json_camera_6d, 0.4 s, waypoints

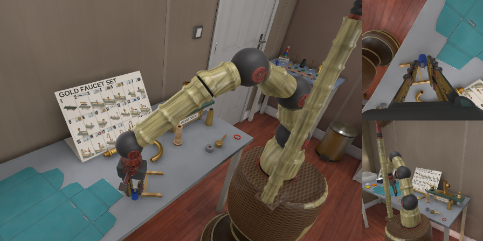R -178 267 871, -9 70 71, -99 -16 3, 26. Base. Camera 818, 9 -81 -57
{"arm": {"position": [-0.178, 0.267, 0.871], "rotation": [-0.134, 0.695, -0.707, -0.987, -0.158, 0.032], "gripper": 0.026}, "base": [0.000, 0.000, 0.000]}

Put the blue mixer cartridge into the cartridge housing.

{"arm": {"position": [-0.108, 0.166, 0.957], "rotation": [-0.219, 0.439, -0.872, -0.939, -0.336, 0.067], "gripper": 0.016}, "base": [0.000, 0.000, 0.000]}
